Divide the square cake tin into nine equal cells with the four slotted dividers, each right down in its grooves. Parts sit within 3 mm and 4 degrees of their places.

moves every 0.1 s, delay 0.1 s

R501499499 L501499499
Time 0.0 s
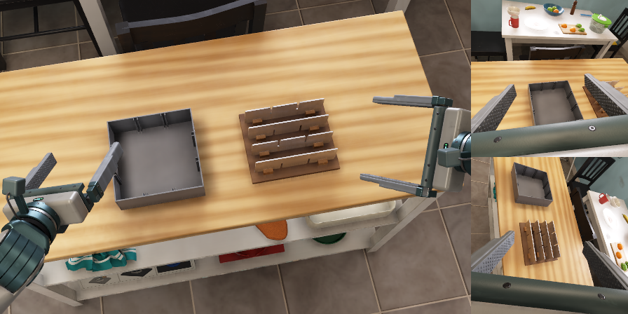C569 R560724348439567542516458590128e664735320 L430728344516554583595469501128e373710219

B495500500
B483499500
B471498500
B468498500
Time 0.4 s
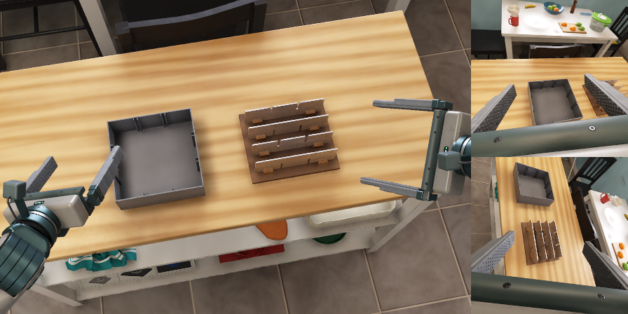C569 R560725345439568541515459590128e664735317 L431729341517554582595469502128e374710216

B476499500
hold
hold
hold
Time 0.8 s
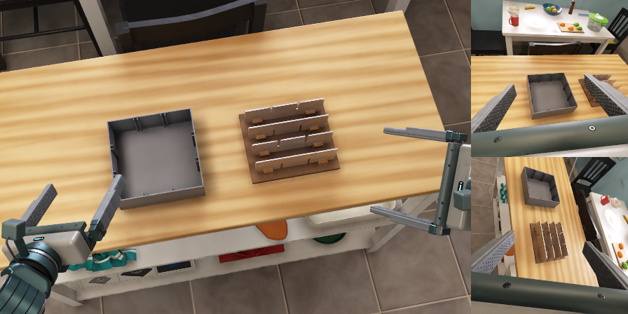C569 R563723333439567542516458589128e666735307 L433727329516553583595469501128e376710206

hold
hold
hold
hold
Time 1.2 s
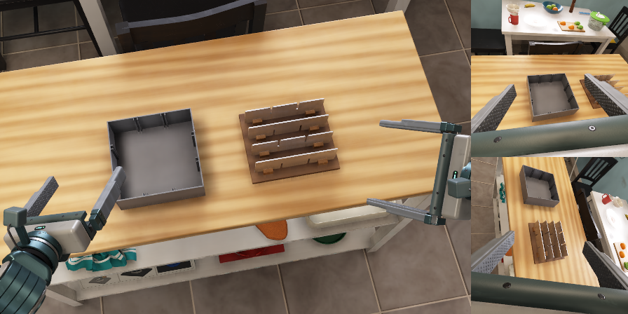C569 R562724336439567542516459590128e666735308 L432728331516554583595469501128e376710206

hold
hold
hold
hold
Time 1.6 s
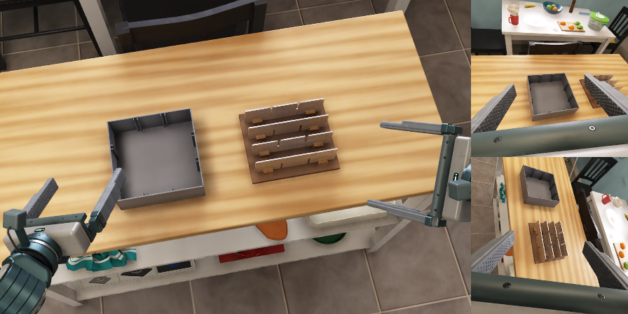C569 R562724336439567542516459590128e666735307 L432729332516554583595469501128e376710206

hold
hold
L501498501501500500500
L501496506502500499500
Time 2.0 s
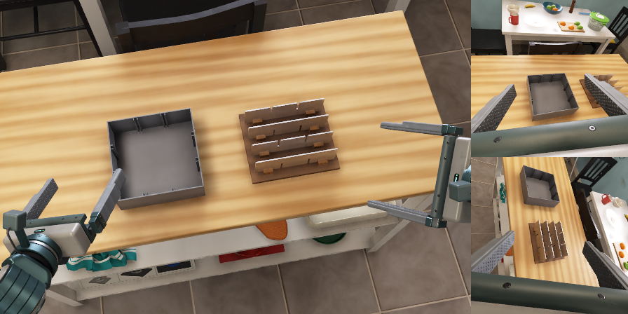C569 R562724335439567542516458590128e666735307 L432728331516554583595469501128e376710206

L501492511504499499500
L500487515507499498500
L500483520510499498500
L501478525512499497500
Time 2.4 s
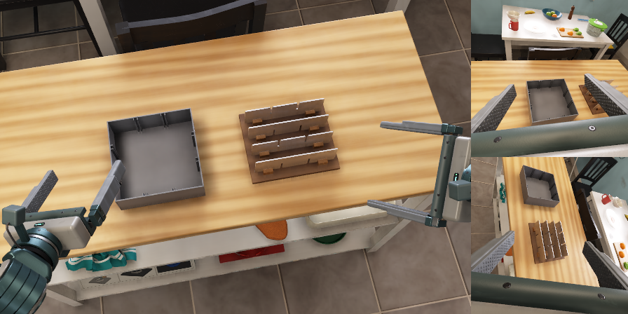C569 R562724336439567542516458590128e666735307 L432726335516549585595467501128e375711208

L502475529514499496500
L504470532516500495500
L505467534518500495500
L508464535519502495500
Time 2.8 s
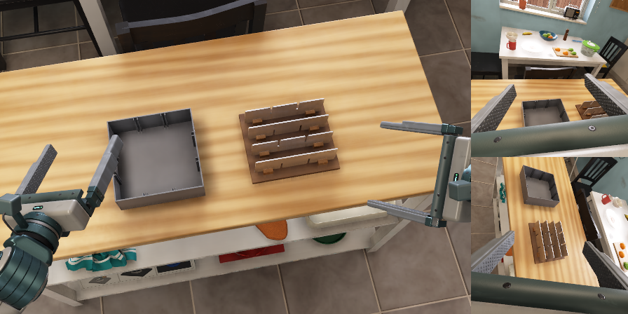C569 R562724336439567542516458590128e666735307 L433718345518534592593463495128e375714213

L511462534521503495500e503513528
L515461533521505495500e503513528
L520461530522506496500e504514530
L524463528522508496500e506518533
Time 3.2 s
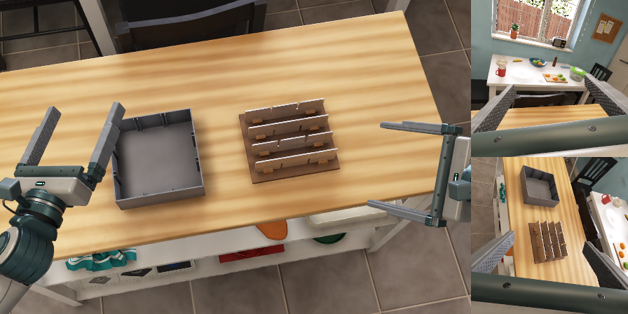C569 R562724336439567542516458590128e666735307 L436706357523512597590460483128e376718221

L530467524521510497500e507518534
L535471521520513499500e509519536
L540477517519515500500e509519534
L545484513517516502500e512520537
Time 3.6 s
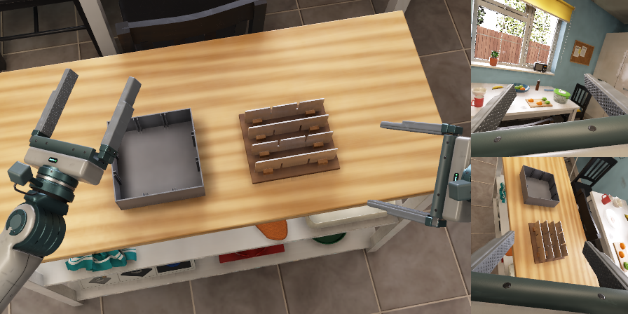C569 R562724336439567542516458590128e666735307 L446695366535488593586464463128e378723232

L549492509515517504500e513520536
L553501506513518506500e515521537
L555510505510519507500
L557519503508519509500e517519536
